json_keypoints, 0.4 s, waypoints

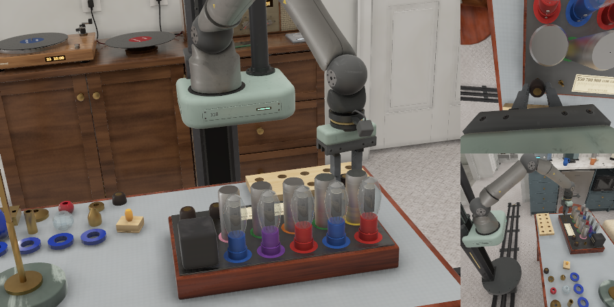R 641 187 99, 0 0 -100, 17 -98 0, 33. Base. Camera 1767 -186 675, -91 11 -39, 15 99 -7
{"arm": {"points": [641.1, 187.5, 218.9, 636.4, 213.4, 98.8, 645.6, 161.2, 98.9]}, "base": [0.0, 0.0, 0.000]}

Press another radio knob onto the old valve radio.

{"arm": {"points": [640.3, 186.3, 213.4, 636.6, 207.3, 93.4, 644.1, 164.9, 93.5]}, "base": [0.0, 0.2, 0.000]}
